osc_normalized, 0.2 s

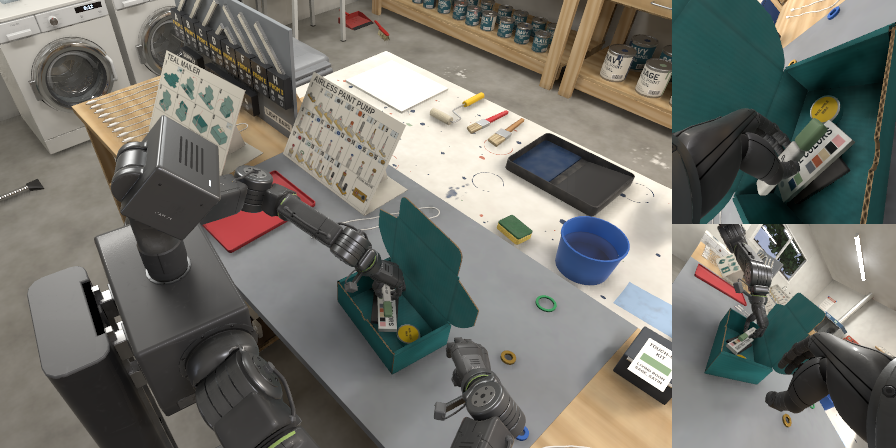R 471 -249 198, 17 33 -93, 43 82 37, 34, tips 13 16 104, 17 62 105, 4 62 105, -10 63 102, -23 64 92. L 522 36 75, 7 12 -99, -82 57 1, 15, tips 13 -24 104, 18 -51 106, 4 -51 104, -11 -50 102, -23 -48 92. Base. Camera 9 -597 1089, 36 62 -69, 86 -51 0

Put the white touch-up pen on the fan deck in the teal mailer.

[-0.001, 0.002, 0.001, 0.000, 0.000, 0.000, 0.17, 0.000, 0.000, 0.000, 0.000, 0.000, 0.000, 0.000, 0.000, 0.000, 0.000, 0.000, 0.000, 0.000, 0.000, 0.000, 0.000, 0.003, -0.086, 0.000, 0.000, 0.000, 0.99, 0.000, 0.000, 0.000, 0.000, 0.000, 0.000, 0.000, 0.000, 0.000, 0.000, 0.000, 0.000, 0.000, 0.000, 0.000, 0.000, 0.000, 0.000]
